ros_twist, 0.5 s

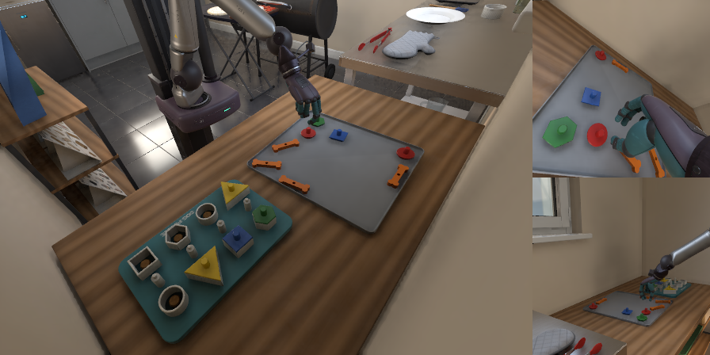R 512 182 89, 0 0 -100, 100 -4 0, 26, tips 15 26 125, 24 67 126, 7 67 125, -10 40 66, -22 39 60. Base. Camera 1000 -356 564, -56 41 -72, 64 77 -7

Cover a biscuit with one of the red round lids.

twist: {linear: {x: -0.006, y: 0.013, z: -0.041}, angular: {x: 0.00, y: 0.00, z: 0.00}}
gripper: {position: 0.026}
thumb: {thumb_x: 0.000, thumb_y: 0.000, thumb_z: 0.000}
index: {index_x: 0.000, index_y: 0.000, index_z: 0.000}
middle: {middle_x: 0.000, middle_y: 0.000, middle_z: 0.000}
ring: {ring_x: 0.000, ring_y: 0.000, ring_z: 0.000}
little: {little_x: 0.000, little_y: 0.000, little_z: 0.000}
cmd_vel: {linear: {x: 0.000, y: 0.000}, angular: {z: 0.000}}
